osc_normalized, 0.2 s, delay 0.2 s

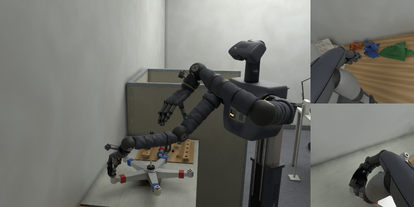R 685 -338 875, 22 1 -97, 4 -100 0, 25, tips 14 26 124, 23 66 125, 6 66 125, -10 43 56, -22 42 51. L 546 96 1280, 0 0 -100, -100 0 0, 96, tips 15 12 123, 21 -106 124, 4 -106 125, -13 -107 122, -28 -104 102. Base. Camera 1134 1150 1672, -42 -87 -26, -90 43 0

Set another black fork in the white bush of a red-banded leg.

[0.000, 0.000, 0.000, 0.000, 0.000, 0.000, 0.30, -0.001, -0.023, 0.002, 0.001, 0.019, 0.001, 0.000, 0.024, 0.002, 0.000, 0.000, 0.000, 0.000, 0.000, 0.000, 0.000, 0.000, 0.000, 0.000, 0.000, 0.000, -1.00, 0.000, 0.000, 0.000, 0.000, 0.000, 0.000, 0.000, 0.000, 0.000, 0.000, 0.000, 0.000, 0.000, 0.000, 0.000, 0.000, 0.000, 0.000]
